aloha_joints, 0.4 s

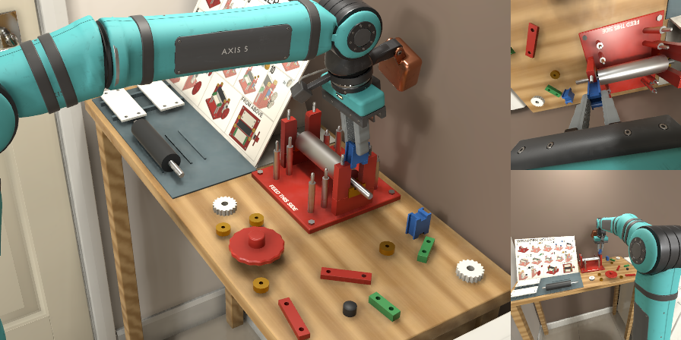R joints 11 6 89 1 76 -5, 742 -132 144, 17 -2 -98, 11 99 0, 20. Base. Camera -31 -902 837, 49 66 -57, 81 -59 0
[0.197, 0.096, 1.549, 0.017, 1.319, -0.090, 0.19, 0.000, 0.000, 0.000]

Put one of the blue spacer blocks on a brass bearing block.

[0.198, 0.096, 1.570, 0.018, 1.298, -0.091, 0.08, 0.000, 0.000, 0.000]
